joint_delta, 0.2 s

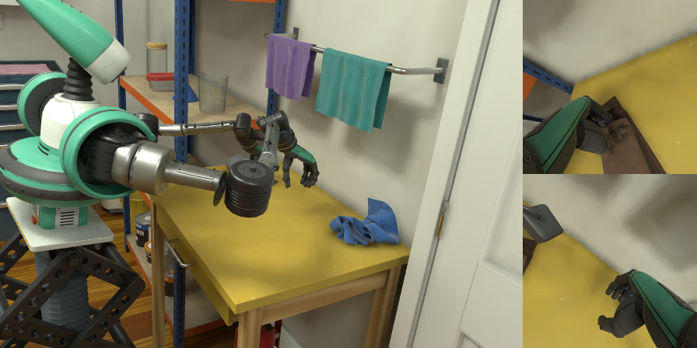R joints 86 49 -72 99 53 -79 57, 600 -199 978, 0 0 -100, 99 -14 0, 40, tips 15 19 124, 21 74 125, 4 74 125, -12 75 122, -28 76 110. L joints 73 11 -60 69 29 -88 64, 640 37 893, -9 -3 -100, -95 -31 10, 6, tips 15 -38 124, 21 -59 125, 4 -59 125, -13 -58 122, -28 -60 109. Torso joints 238. Base. Camera -272 -1127 1515, 58 72 -38, 80 -60 7

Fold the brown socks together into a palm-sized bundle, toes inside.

R500500500500500500500499t500500500i500499500m500500500r500500500l500500500 L502498501493500503497513t500508501i500497500m500497500r500495500l500495500 B500500500
